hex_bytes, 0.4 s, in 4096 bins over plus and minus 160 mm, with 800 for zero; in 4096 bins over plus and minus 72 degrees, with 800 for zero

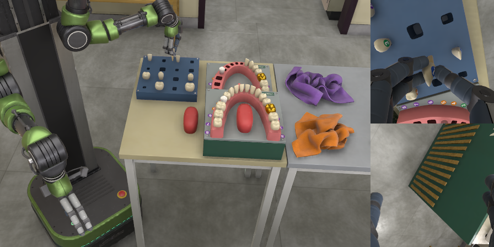R -291 990 610, 33 85 -41, 53 -53 -67, 126, tips 0 -75 146, 12 74 147, -12 74 147. L -42 1033 1464, 0 100 0, 49 0 87, 6, tips 0 10 144, 12 -13 146, -12 -13 146. Base. Camera 1153, 1 71 70, 100 -1 0

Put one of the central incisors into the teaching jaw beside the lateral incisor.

8088048058008008000008008008008008008008008008002F3B487D77FE801866FFF800800800800800800800800800800800800
